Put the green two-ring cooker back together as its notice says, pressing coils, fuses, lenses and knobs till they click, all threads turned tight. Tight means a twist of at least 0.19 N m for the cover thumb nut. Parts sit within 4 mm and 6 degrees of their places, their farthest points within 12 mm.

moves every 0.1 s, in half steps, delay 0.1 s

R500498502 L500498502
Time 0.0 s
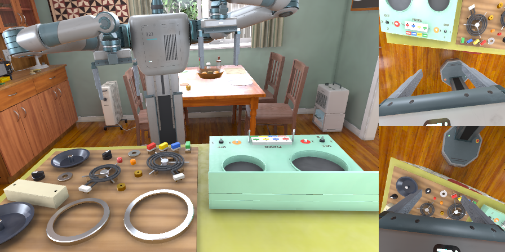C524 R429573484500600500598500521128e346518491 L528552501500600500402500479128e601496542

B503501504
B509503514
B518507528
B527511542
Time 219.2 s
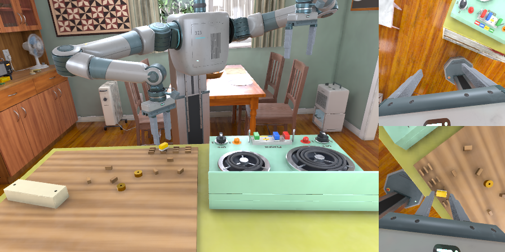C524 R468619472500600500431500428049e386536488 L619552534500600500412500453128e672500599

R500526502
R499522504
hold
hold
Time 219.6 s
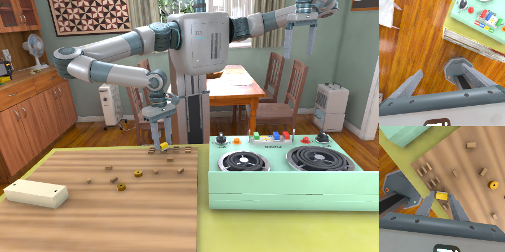C524 R468623472500600500431500428049e386538488 L619552534500600500412500453128e672500599

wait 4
R502498502
hold
hold
hold
R502498502500500500460
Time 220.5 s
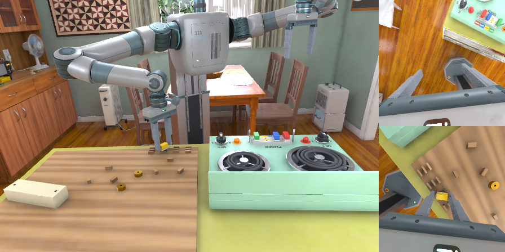C524 R468624472500600500431500428049e386538488 L619552534500600500412500453128e672500599

R500498502500500500460
R500498502500500500460
R500498502500500500490
R500498502500500500490
R500498502500500500490
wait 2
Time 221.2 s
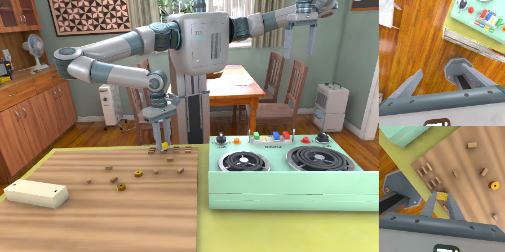C524 R468624472500600500431500428035e386538488 L619552534500600500412500453128e672500599

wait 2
R502486502
R502470502
R506442501
R512420500500498500500
R527406499500496500500
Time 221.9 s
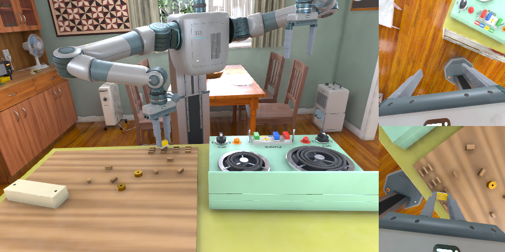C524 R469617472500600500431500428035e386536488 L619552534500600500412500453128e672500599

R539404497500494502500e533480463
R558410492500492502500
R573420489500488500500
R590434486500484500500
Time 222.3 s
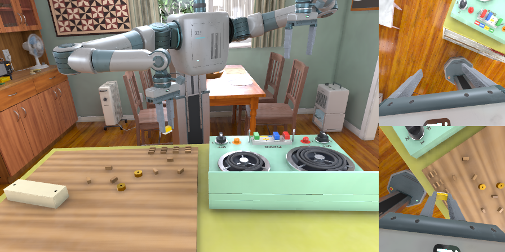C524 R476601470500600500434500425035e394533480 L619552534500600500412500453128e672500599

R603446484500480500500
R617458485500476500500
R625468482500474500500
R629480483500472500500e634504433
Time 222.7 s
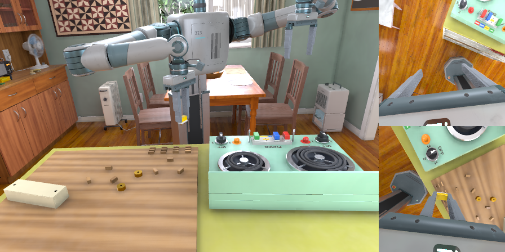C524 R495592467500600500443500418035e413534467 L619552534500600500412500453128e672500599

R632490481500470500500e631504443
R632496481498470498500e633502453
R632496481498470498500
R632498481498470498500
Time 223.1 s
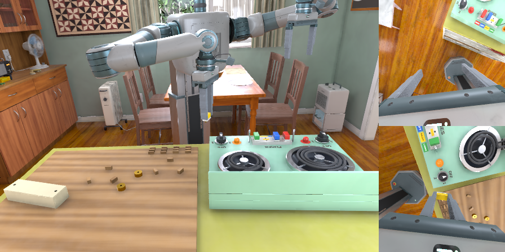C524 R518591464499600501459500409035e437534458 L619552534500600500412500453128e672500599

R632500481498468498500
R630504479498470498500
R630510479498472498500
R626520480498476500500
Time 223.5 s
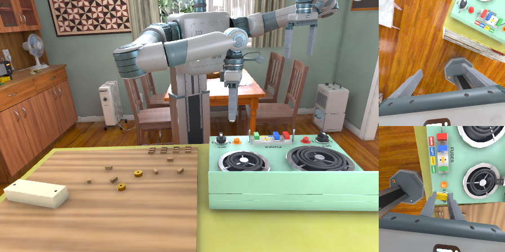C524 R541591460500600501477501403035e460535455 L619552534500600500412500453128e672500599

R619530481498478500500
R601542484498482498500
R577552488498488498500
R546550492498494498500
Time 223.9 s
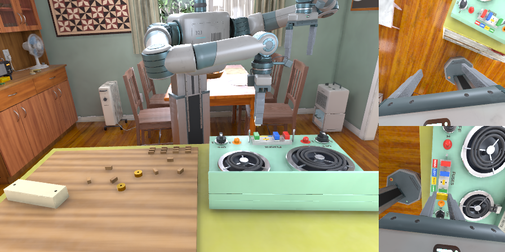C524 R562597458499600501490501401035e479538457 L620552535500600500412500453128e672500599

R521542496
R505526497498498498500
hold
hold
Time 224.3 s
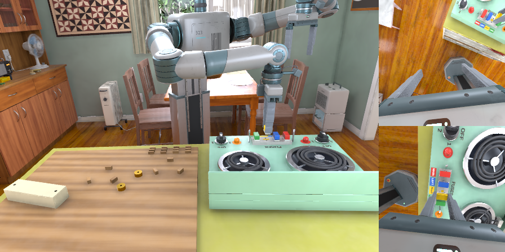C524 R567604457500600500492500400035e481541457 L619552535500600500412500453128e672500599

hold
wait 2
R496498501
R494498501
hold
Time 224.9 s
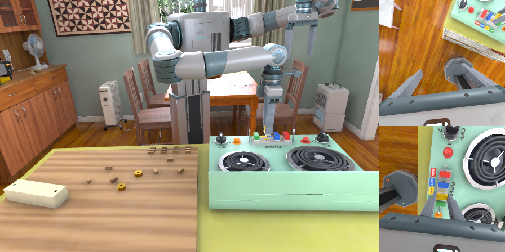C524 R567604457500600500492500400035e481541457 L619552535500600500412500453128e672500599

hold
hold
R498510502500504500500
R498520502500506500500
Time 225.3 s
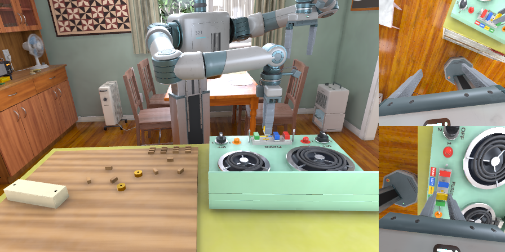C524 R566604457500600500491500400035e481541457 L619552535500600500412500453128e672500599

R498524502
R496520499
R496516501
R496516501
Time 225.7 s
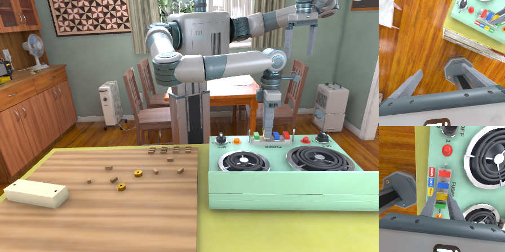C524 R566608456500600500490500401035e481543458 L619552535500600500412500453128e672500599

R498526502
R498534502
R498546502
R498550502
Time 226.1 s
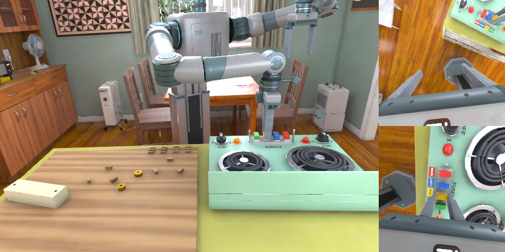C524 R566610457500600500490500400035e481544458 L619552535500600500412500453128e672500599

R498546502
hold
hold
hold
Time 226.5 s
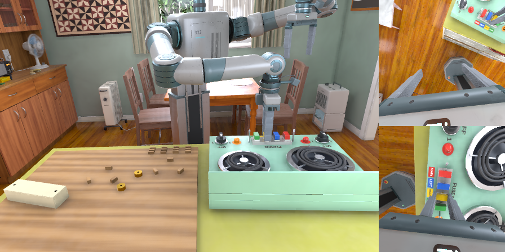C524 R566611457501600500490500400035e481545458 L619552535500600500412500453128e672500599

hold
R496528501
R496518501
R496506501
R496496501
R498494502
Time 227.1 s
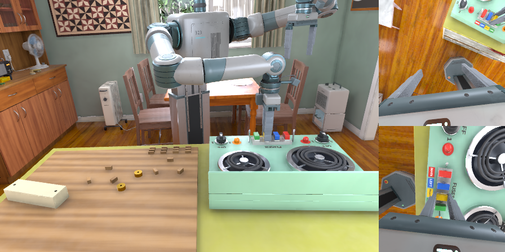C524 R566611457500600500490500400035e481545458 L619552535500600500412500453128e672500599

hold
hold
hold
hold
R498498502500500500500
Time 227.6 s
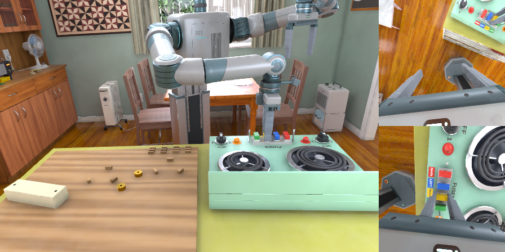C524 R566611457500600500491500400035e481545458 L619552535500600500412500453128e672500599

hold
hold
hold
R498498502500500500500
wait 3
R498498502500500500537
hold
hold
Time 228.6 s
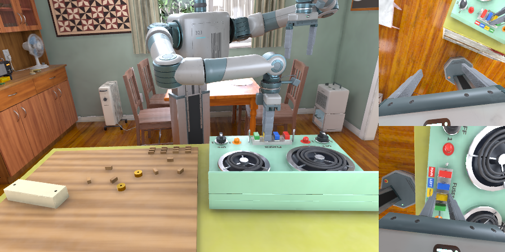C524 R566611457500600500491500400064e481544458 L619552535500600500412500453128e672500599

hold
hold
R498496502500502500500
R498494502500504500500
R496484499
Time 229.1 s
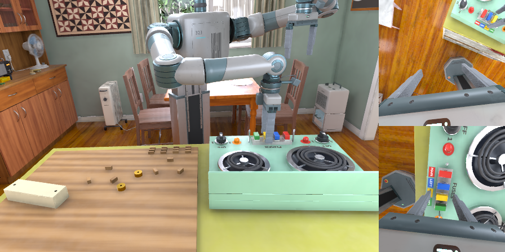C524 R566611457500600500490500400072e481544458 L619552535500600500412500453128e672500599

R494474499
R476458496
R453446491
R420444481500502498500
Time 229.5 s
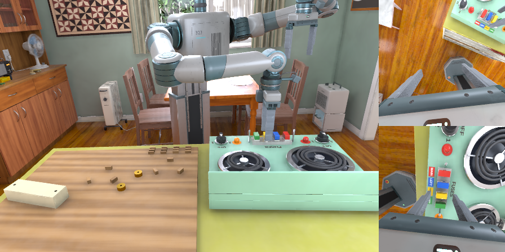C524 R564606456500600500489500401072e478541457 L620552535500600500412500453128e672500599

R393452474
R374464469
R366476467502502500500
R364486467502504502500
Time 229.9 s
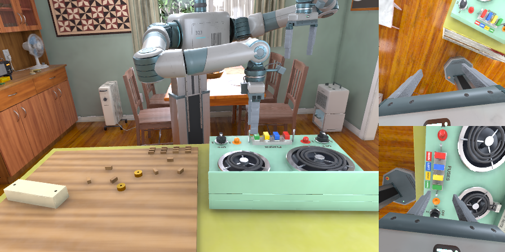C524 R546598451501600500488500401072e458538456 L619552535500600500412500453128e672500599

R363492469
R363496469500504502500
R363496469
R364498467500504500500
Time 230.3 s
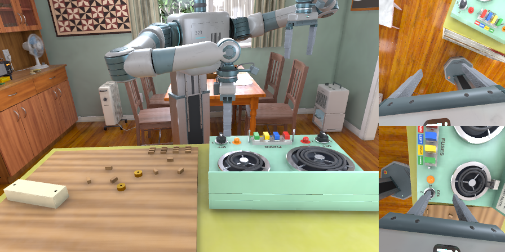C524 R523597445500600500486500401072e436537459 L619552534500600500412500453128e672500599

R364498467
R363500469500504500500
R363498469500504502500
R364498467500504502500e406482548
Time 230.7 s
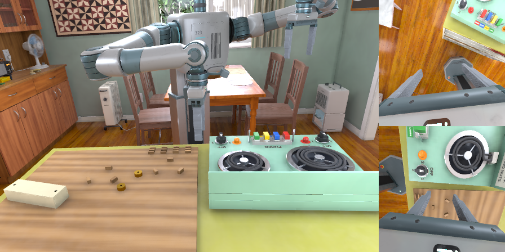C524 R499597439501600500484500401072e415535466 L619552534500600500412500453128e672500599

R366498467
R366498467500504500500
R363498469500504500500
R363498469500504500500
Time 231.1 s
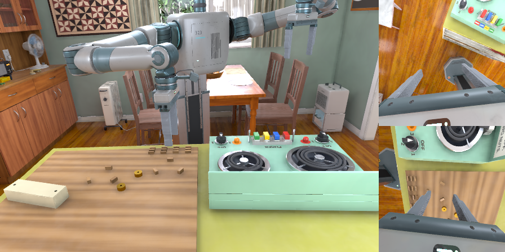C524 R475597432501600500482500402072e399532476 L619552534500600500412500453128e672500599

R363498469500504502500
R366498467500504502500
R366498467500504502500
R365498469500504502500
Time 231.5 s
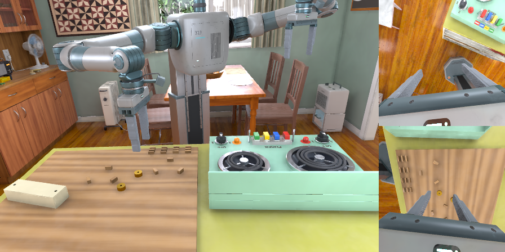C524 R451597426501600500480500402072e388530486 L619552534500600500412500453128e672500599

R365498469500504502500
R365498469
R366496467498504500500
R366498467
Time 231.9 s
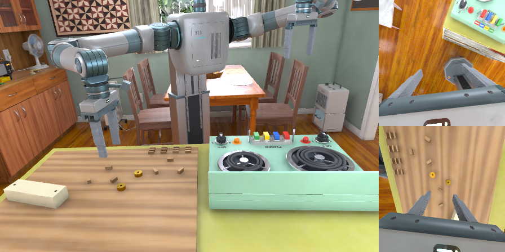C524 R427597420500600501478501403072e381528493 L619552534500600500412500453128e672500599

R365498469498504502500
R365502469500504502500
R367504470
R370514468
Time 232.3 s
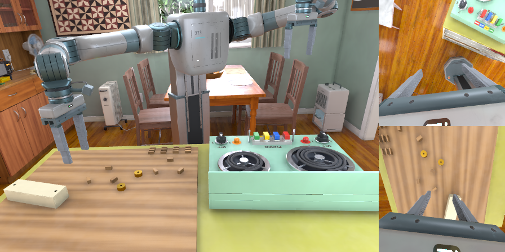C524 R403598414501600501476501403072e379528495 L619551534500600500412500453128e672500599

R372526468498502502500
R383542472e519510475
R402560478e524512470
R434562484e525520472
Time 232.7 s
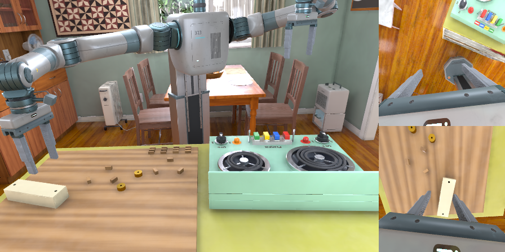C524 R381603408501600501475501403072e381529492 L619551534500600500412500453128e672500599

R463552491e520520479
R486534497
R496516501500502502500
hold
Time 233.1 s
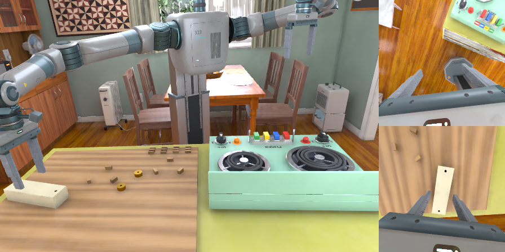C524 R374612406501600500474500403072e384532490 L619552534500600500412500453128e672500599

hold
hold
hold
hold
R505496505
